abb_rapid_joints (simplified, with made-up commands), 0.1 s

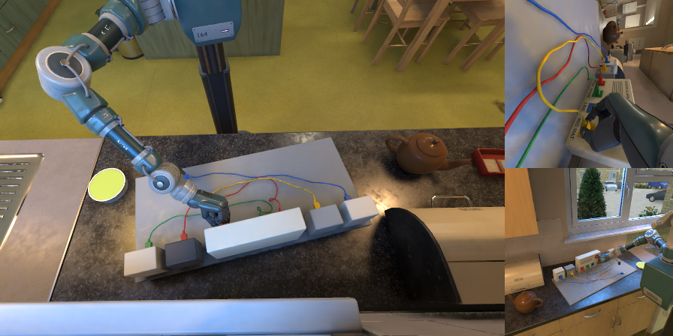R joints 95 34 -133 80 44 9 -4, 688 -94 64, 71 3 -70, -1 100 3, 1, tips 18 37 122, 16 62 126, 7 45 63, -10 43 56, -22 41 51. Torso joints 802. Base. Camera 874 -22 769, -45 8 -89, 23 97 -3
MoveAbsJ [95.1,34.5,-132.8,79.7,44.3,8.7,-4.0], v10, fine, tool0;
g_MoveTo 1.3;
Set_thumb [18.1,37.3,122.4];
Set_index [15.6,62.3,126.0];
Set_middle [6.6,44.8,62.8];
Set_ring [-10.2,42.6,55.8];
Set_little [-21.6,41.5,50.6];
Set_torso [801.9];
Set_base [0.0,0.0,0.0];

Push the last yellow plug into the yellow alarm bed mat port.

MoveAbsJ [93.4,36.4,-129.2,81.8,44.4,5.9,-5.9], v150, fine, tool0;
g_MoveTo 0.0;
Set_thumb [20.2,42.1,120.4];
Set_index [16.6,56.6,124.5];
Set_middle [6.5,44.9,62.8];
Set_ring [-10.6,42.2,56.2];
Set_little [-21.1,40.6,51.5];
Set_base [0.1,-0.1,0.0];
